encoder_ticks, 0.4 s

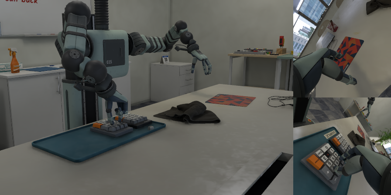R joints 124 26 -29 78 -67 -47 -80, 459 -340 44, 0 1 -100, -2 100 1, 14, tips 13 21 104, 13 58 105, 6 37 62, -9 34 55. L joints 132 98 78 133 83 3 -59, 377 378 128, 1 0 -100, -100 8 -1, 77, tips 12 6 104, 17 -82 106, 4 -85 105, -11 -85 102. Torso joints 591. Base. Camera 1171 -1070 334, -61 77 -20, 78 62 -1
3454,2341,1720,2940,1281,1508,1139,14,13,21,104,13,58,105,6,37,62,-9,34,55,3550,3158,2935,3556,2995,2083,1377,77,12,6,104,17,-82,106,4,-85,105,-11,-85,102,591,0,0,2048

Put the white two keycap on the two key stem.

3469,2316,1746,2955,1315,1547,1196,13,13,21,104,13,57,105,6,37,62,-9,34,55,3550,3158,2935,3555,2995,2083,1377,77,12,6,104,18,-85,105,4,-85,105,-11,-84,102,590,0,0,2048
